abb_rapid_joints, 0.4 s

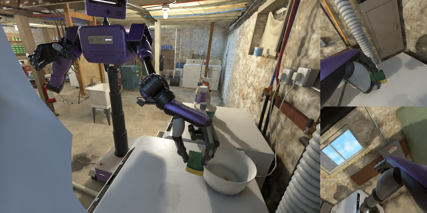R joints 34 13 -43 146 0 -96 111, 608 14 1507, 44 82 -36, 88 -48 -3, 168, tips 26 -19 216, 37 182 218, 7 183 219, -22 184 213, -49 181 180. L joints 37 29 7 71 -24 -84 75, 834 952 1187, 24 23 -94, 7 -97 -22, 43, tips 26 -45 218, 42 -113 220, 11 -114 220, -17 -71 113, -37 -69 102. Torso joints 781. Camera 1301 957 1585, -88 -29 -38, -32 95 1
T_ROB_R: MoveAbsJ [34.4,12.8,-43.3,146.1,0.0,-96.1,111.2], vmax, fine, tool0;
T_ROB_R: g_MoveTo 168.0;
T_ROB_R: Set_thumb [26.2,-18.6,216.2];
T_ROB_R: Set_index [36.8,182.4,218.3];
T_ROB_R: Set_middle [7.0,183.1,219.3];
T_ROB_R: Set_ring [-21.9,183.8,212.8];
T_ROB_R: Set_little [-49.1,180.8,180.0];
T_ROB_L: MoveAbsJ [37.1,29.4,6.7,70.9,-24.0,-84.4,74.7], vmax, fine, tool0;
T_ROB_L: g_MoveTo 42.7;
T_ROB_L: Set_thumb [26.5,-44.6,218.1];
T_ROB_L: Set_index [41.6,-112.6,220.0];
T_ROB_L: Set_middle [11.1,-114.3,219.7];
T_ROB_L: Set_ring [-17.1,-71.0,112.7];
T_ROB_L: Set_little [-37.4,-68.6,101.8];
Set_torso [781.3];

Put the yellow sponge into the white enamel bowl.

T_ROB_R: MoveAbsJ [34.4,12.7,-43.4,146.1,-0.3,-96.3,111.2], vmax, fine, tool0;
T_ROB_R: Set_thumb [26.1,-18.5,216.2];
T_ROB_R: Set_index [36.9,182.3,218.3];
T_ROB_R: Set_ring [-22.0,183.8,212.8];
T_ROB_R: Set_little [-49.1,180.7,180.0];
T_ROB_L: MoveAbsJ [33.9,34.4,12.0,71.2,-20.1,-81.3,70.5], vmax, fine, tool0;
T_ROB_L: g_MoveTo 27.7;
T_ROB_L: Set_thumb [26.8,-50.0,217.6];
T_ROB_L: Set_index [41.3,-110.7,219.6];
T_ROB_L: Set_middle [10.9,-110.9,218.1];
T_ROB_L: Set_ring [-17.2,-71.0,112.9];
T_ROB_L: Set_little [-37.3,-68.6,102.6];
